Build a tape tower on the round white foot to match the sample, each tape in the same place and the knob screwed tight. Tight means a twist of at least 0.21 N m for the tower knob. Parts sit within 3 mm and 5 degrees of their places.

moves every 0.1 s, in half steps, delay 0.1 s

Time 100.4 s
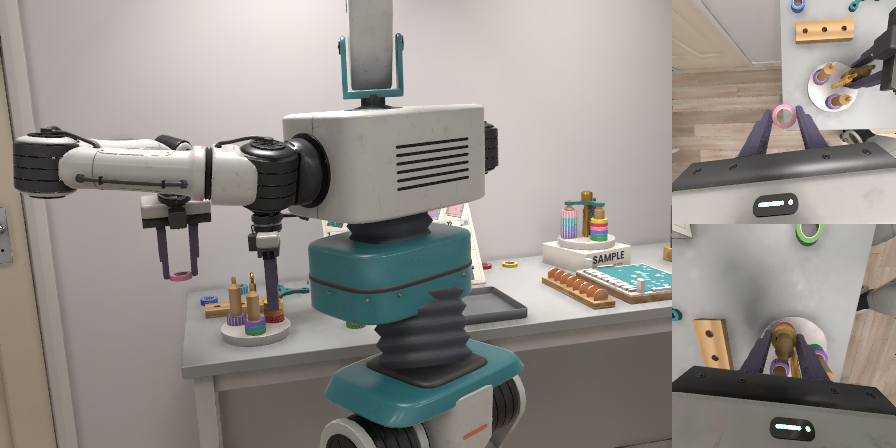C511 R460613609500600500506500400044e527528637 L417583577490594533595500530045e397517484

hold
hold
hold
R500496500
R500474500
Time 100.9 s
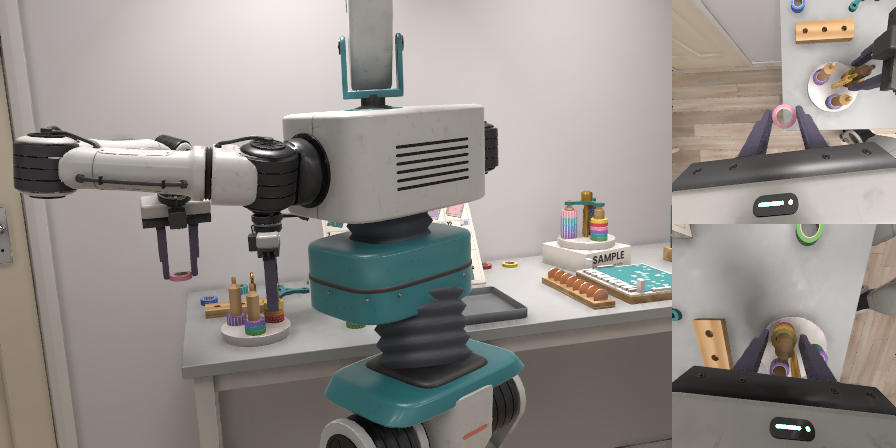C511 R460612609500600500506500400056e527528637 L417583577490594533595500530045e397517484

R500446500 L503496501
R500418500 L514480509500502500500
R505406502 L533464519500508500500
R522418511 L565466529500518500500
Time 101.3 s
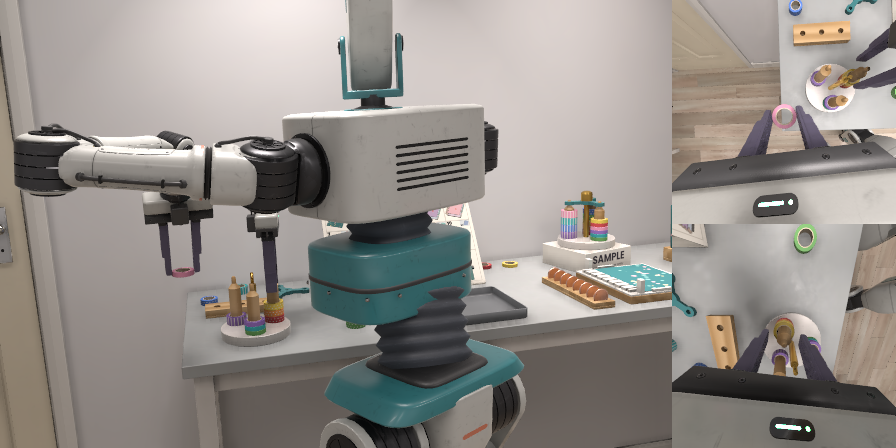C511 R460596609500600500506500400056e529520638 L420579579490594533596500528045e397515487

R543442522500504500505 L591482536500526500500e503472566
R568472534500516500500 L602504539500530500500
R587496545499526498500e589488532 L601526537499530498500
R595516547499532498500 L588542535499528498500
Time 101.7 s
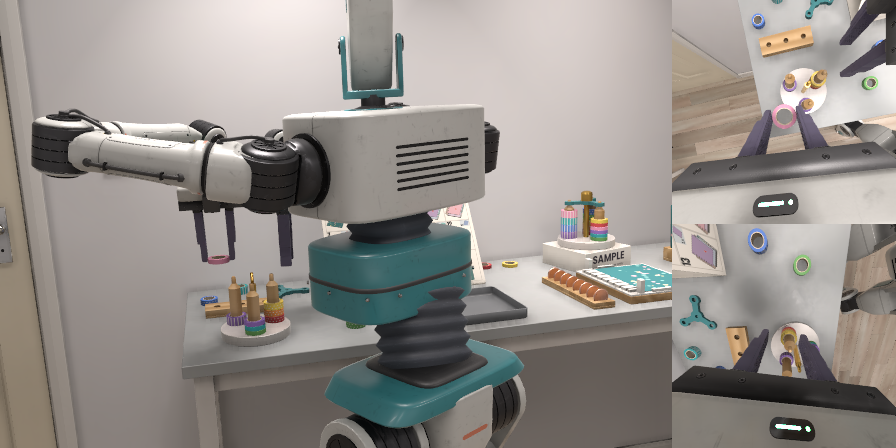C511 R474589617500600501495500400056e544515644 L441579587497594534600500507045e398511504

R596526544499534498509 L569546532502526499500
R595534543499534498500 L542536521502516499500
R591538545500532500500 L518522509502508499500
R589546544499532498500 L505512502
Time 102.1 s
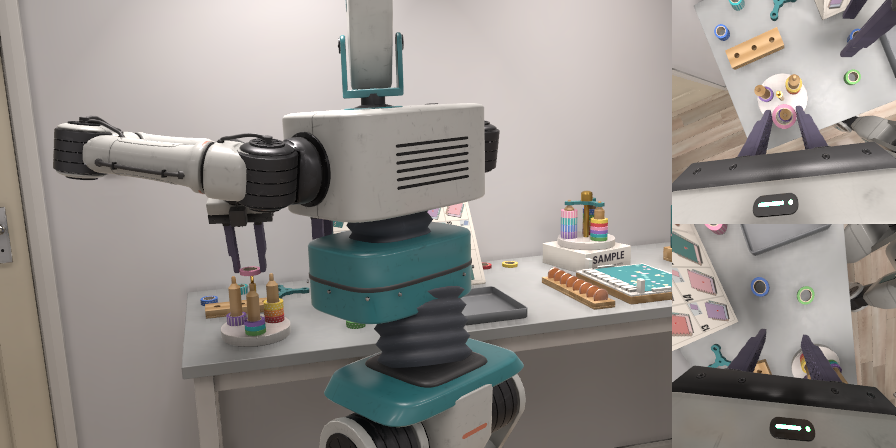C511 R494596627499600500470500405065e566519648 L451587592502594534600500494045e399514514

R585552541499534498500 L500506500
R576562541502534499500
R565566538502530499500
R541554526499520498500e536516495
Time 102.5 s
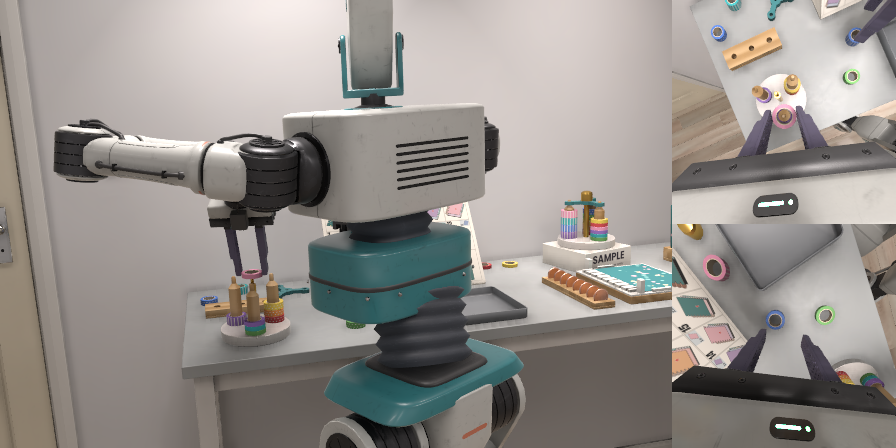C511 R511609636499600500448500415065e584525646 L451588592502594535600500493045e399515514

R518538513e510508497
R505520504502502499500
R502508499
R500502500
